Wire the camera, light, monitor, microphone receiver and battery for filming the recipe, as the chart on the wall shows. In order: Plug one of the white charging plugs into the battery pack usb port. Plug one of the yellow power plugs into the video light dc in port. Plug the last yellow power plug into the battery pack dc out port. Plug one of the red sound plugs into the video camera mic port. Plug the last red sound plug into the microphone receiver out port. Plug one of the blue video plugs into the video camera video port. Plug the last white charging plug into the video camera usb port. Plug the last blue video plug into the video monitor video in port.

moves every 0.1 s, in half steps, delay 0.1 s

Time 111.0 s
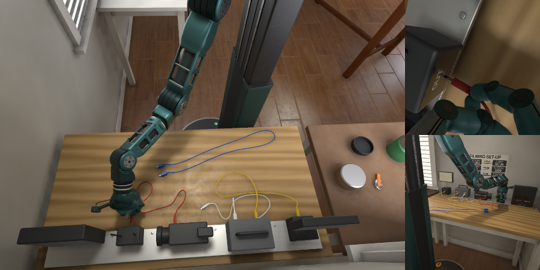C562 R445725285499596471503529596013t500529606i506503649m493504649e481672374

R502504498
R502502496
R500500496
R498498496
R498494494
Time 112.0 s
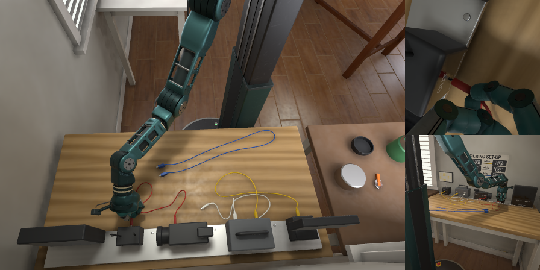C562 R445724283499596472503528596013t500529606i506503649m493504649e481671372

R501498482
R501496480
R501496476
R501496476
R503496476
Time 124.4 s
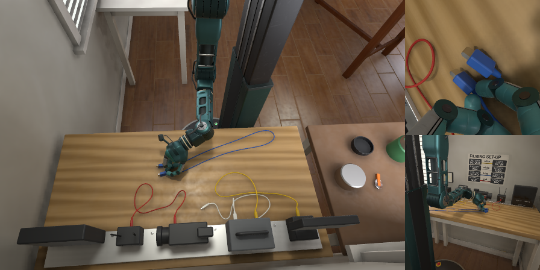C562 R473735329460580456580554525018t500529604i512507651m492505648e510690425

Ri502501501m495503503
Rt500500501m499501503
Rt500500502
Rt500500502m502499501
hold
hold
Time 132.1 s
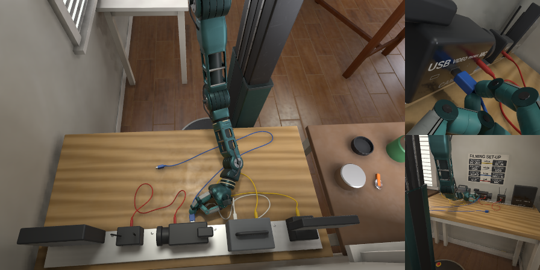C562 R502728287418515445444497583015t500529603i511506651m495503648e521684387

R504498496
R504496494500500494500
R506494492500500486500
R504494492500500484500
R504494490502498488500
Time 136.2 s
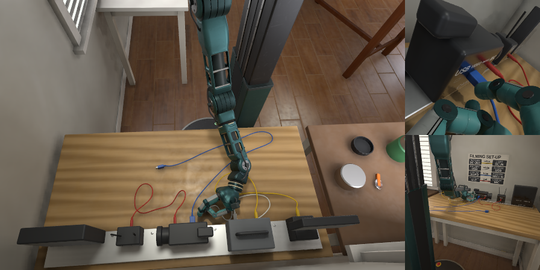C562 R510727285417518446445499584022t500529606i510506648m485509650e526681382

R523470521483516474500t500500501i502501503
R523470523477524463500i501501502m501500501
R521476521471530457500m501500502
R519482519469532455500t500500498i500500501
R515488518469532453500t500499497
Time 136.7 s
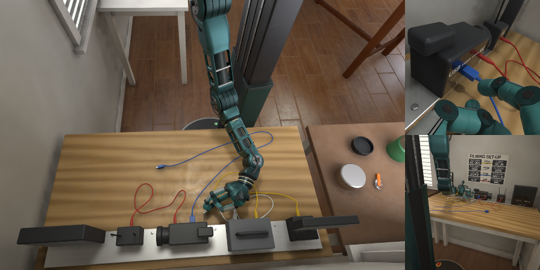C562 R516720290416530456462524589025t500529606i514508652m485508651e528682385

R511492518471532453500
R509494518471532453500t500500499
R509496518469532453500
R509498518469532453500t500500501
R508500516469532453500t500500501
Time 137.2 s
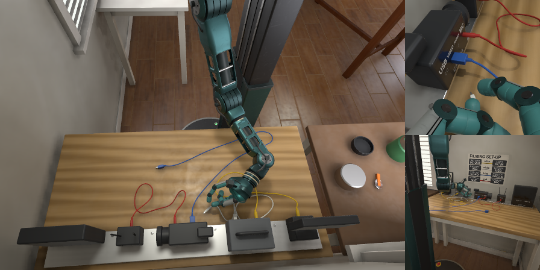C562 R519719295423555467504556583024t500529604i514508652m486508652e531680384

R506504516471532453500t500500502
R504506516471532453500t500501502
R505508518471532453500
R504512516471530457500
R502516514475526463500
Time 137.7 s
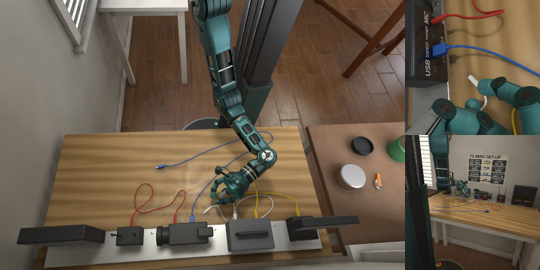C562 R521721299442575468551564558025t500530606i514508652m486508652e530681385

R502516510481520471500
R502516506487514478500
R500516504492510486500
hold
hold
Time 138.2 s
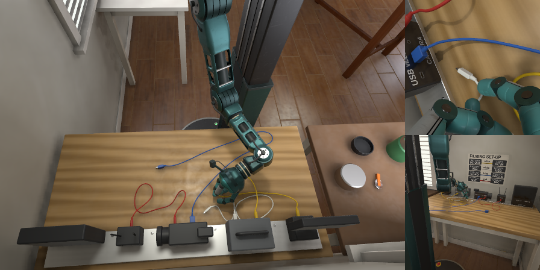C562 R522725301456582464573556538025t500530606i514508652m486508652e528682387

hold
R492512488500488500500
R483524476500478500500
R477534469502472500500
R479534469500472500500
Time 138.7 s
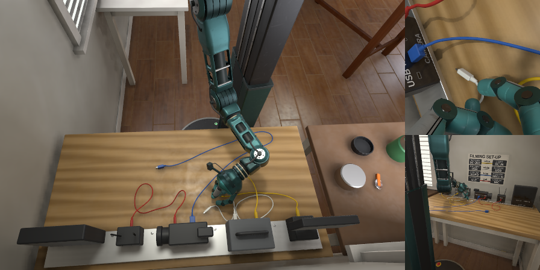C562 R521728299459582461571556543025t500530606i514508652m486508652e526683388

R483532476500478500500
R490526486500486500500
R496518494
R498512498
R500506500
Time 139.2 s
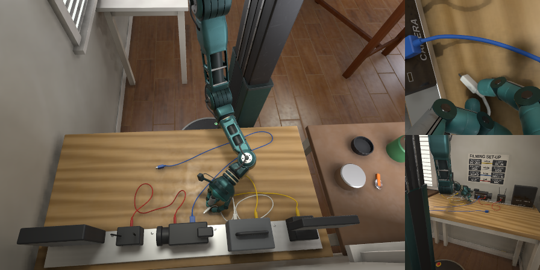C562 R517735294465583456563556554024t500530606i513508652m486508652e523684389

Ri502501501
Ri504502502
Ri506504503
Ri503502503m508495499
Ri494497500m515492491
Ri486492491m515492491
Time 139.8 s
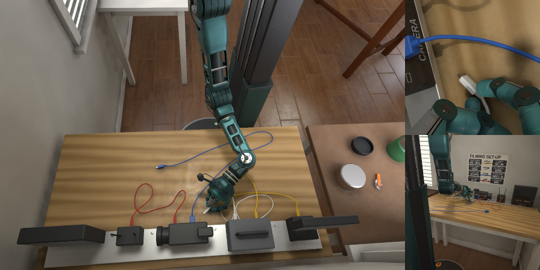C562 R517735294465582455563556554021t500530606i512507652m489506652e523684389

Rt500499498m514492490
Rm514492490
Ri490494493
R500500500
Rt500500501
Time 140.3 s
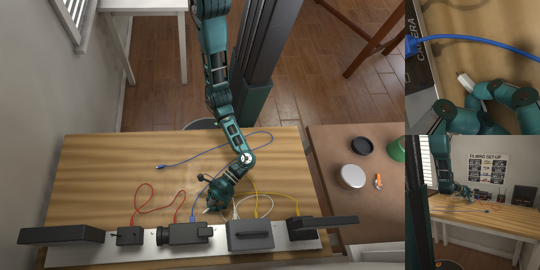C562 R517736294466583455563556554014t500529604i509505650m494503649e523684389

Rt500501502
Ri490494494
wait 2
Rt500499498i489494495m510495494
Ri486492491m514492490
Ri486492490
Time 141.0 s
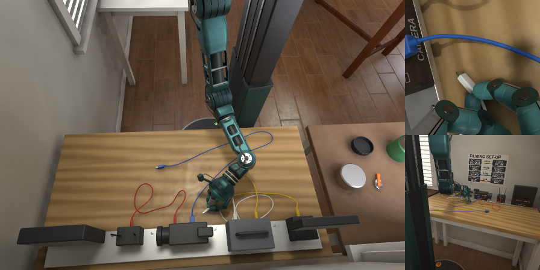C562 R517736294466583455563556554015t500530606i509505650m494504649e523684389

hold
hold
Rt500500501i488493492m514492489
hold
hold
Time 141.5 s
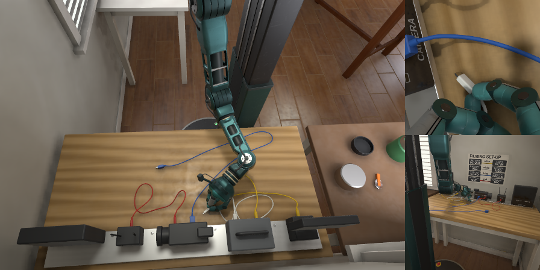C562 R517736294466583455563556554013t500529605i508504649m494504649e523684389

hold
hold
hold
R500482498502496504500
R500464498506494512500
R498456500513488524500
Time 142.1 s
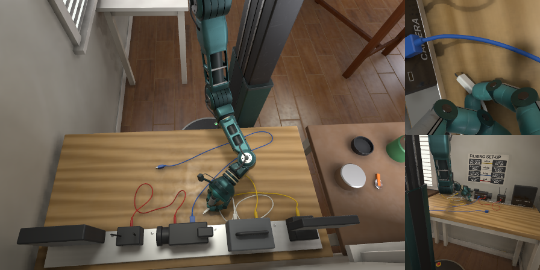C562 R517733293465582456561556555013t500529605i508504649m494504649e523684389

R496458502517482536500
R494466504521476545500
R494476504523474549500
R492486506525474549500
R492492506525476549500
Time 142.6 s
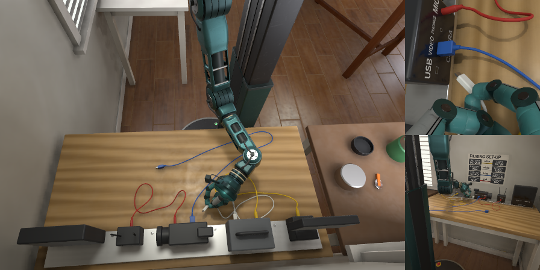C562 R516725294444574461528561574013t500529605i508504649m494504649e524684389

R492496508525476549500
R492498506523474549500
R492502506523474549500
R490504506525474549500
R492504504525474549500
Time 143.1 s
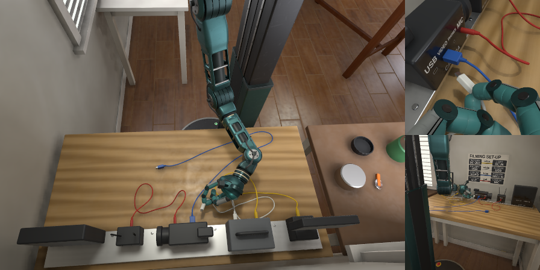C562 R513723296425553461486545588013t500529605i508504649m494504649e524685391

R492506502525474549500
R492508502525474547500
R490510500525474547500
R492510496521478541500
R494510492517482534500
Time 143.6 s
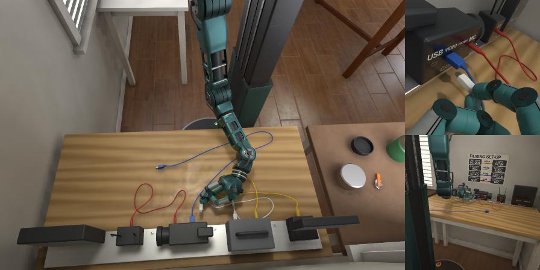C562 R511724296417528452453511587013t500529605i508504649m494504649e523686394

R498510488511486524500
R500510488508492516500
R500506492504496508500
hold
hold
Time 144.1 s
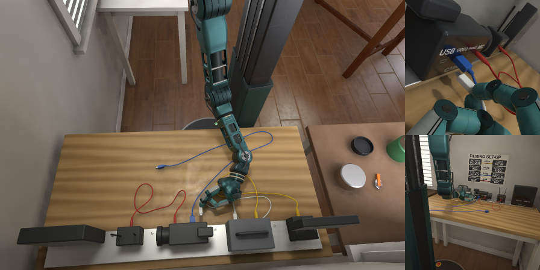C562 R510726294417518446445496583013t500529605i508504649m494504649e523686393

hold
R500502490500502500500
R501504480
R503504476500504500500
R503504478
R502502484
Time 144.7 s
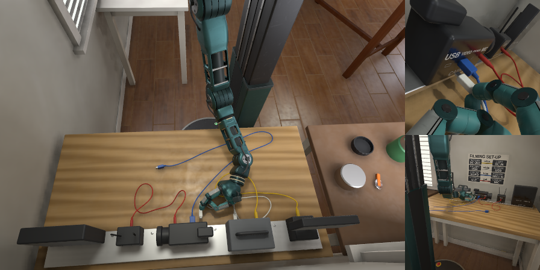C562 R510727291417518448446496584013t500529605i508504649m494504649e524684388

R500502492502502500500
hold
hold
R500500500
hold
hold
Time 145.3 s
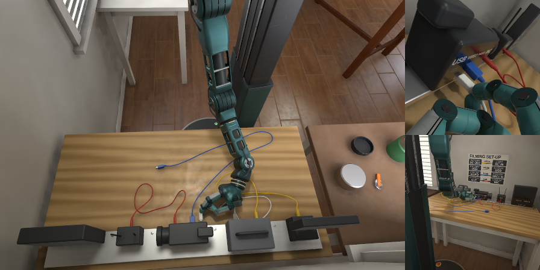C562 R510727288416518449447495585013t500529605i508504649m494504649e526682384

R504498498
R508494498
R508492496
R502496498
R496500496
R494504496
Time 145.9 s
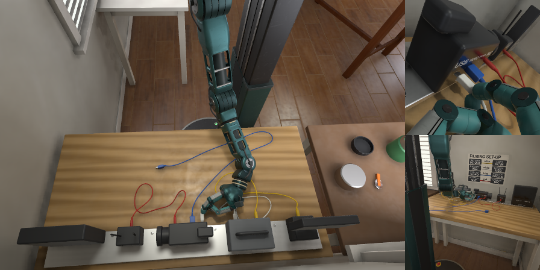C562 R512726288416518449447495585013t500529605i508504649m494504649e526682384

R494504496
R494506498
R494506496
R496506496498500506500
R498504496498500512500
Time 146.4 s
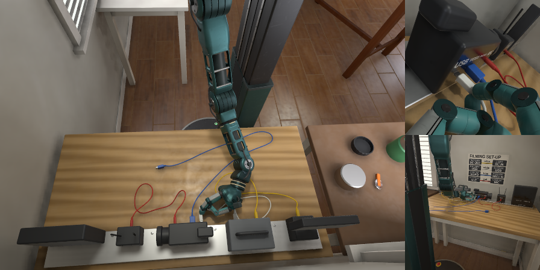C562 R510727287416518449447495585013t500529605i508504649m494504649e526681383

R502500494
R504498492
R506496492500500492500
R506494490502498486500
R504494488502498484500
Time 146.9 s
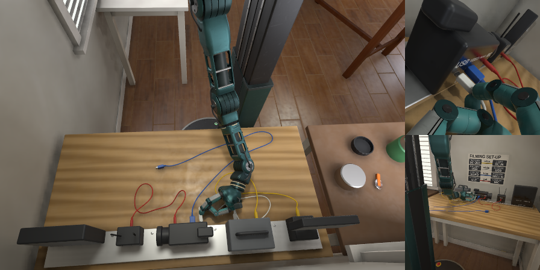C562 R510727287415516449448495585014t500529605i508504649m494504649e527680381

R504494486502498490500
R504496484500498498500
R503498480498498506500
R503498478
R501498478500500504500
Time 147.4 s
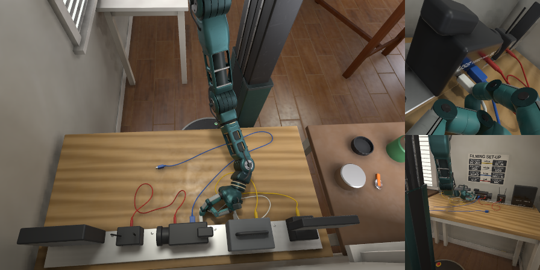C562 R510727286416520449448496585014t500529605i508504649m493504649e527680381

R500500496500500500500
R500500498t500501501
Rt500500498
hold
R500498496500498500500
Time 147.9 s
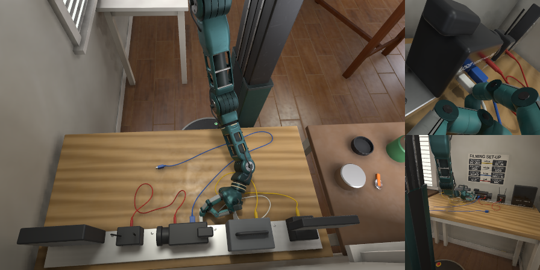C562 R510727286416519450448496585014t500529605i508505649m493504649e527679380

R500500496
R500500498
R500498500
R500498504500498502500
hold
